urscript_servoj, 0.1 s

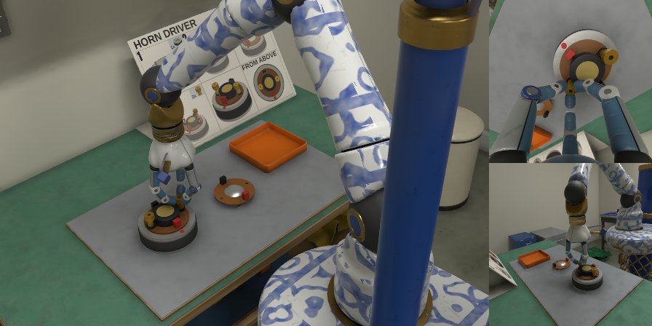R joints 20 38 36 104 -30 48 16, 516 56 89, -1 -1 -100, 97 26 -1, 13, tips 0 -14 147, 13 7 146, -13 7 146. Torso joints 527. Base. Camera -289 537 834, 63 -51 -59, -66 -75 -5
servoj([0.3566, 0.6637, 0.6367, 1.8143, -0.5192, 0.8437, 0.2722])
rq_move(232)
set_thumb([0.000, -0.014, 0.147])
set_index([0.013, 0.007, 0.146])
set_middle([-0.013, 0.007, 0.146])
set_torso([0.527])
set_base([0.000, 0.000, 0.0000])

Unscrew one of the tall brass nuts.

servoj([0.4392, 0.7051, 0.7482, 1.8139, -0.6115, 0.8732, -0.1867])
rq_move(255)
set_thumb([0.000, -0.004, 0.142])
set_index([0.001, 0.001, 0.139])
set_middle([0.001, 0.000, 0.138])
